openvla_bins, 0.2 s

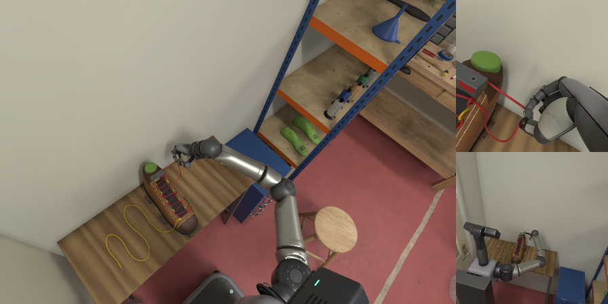R -202 37 953, -42 65 63, -63 -71 32, 0, tips 15 33 91, 16 43 92, 6 37 57, -8 34 51. Base. Camera 1043, 17 -51 -84

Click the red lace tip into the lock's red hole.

131 127 129 131 130 127 0 128 128 128 128 128 128 128 128 128 128 128 128 128 128 128
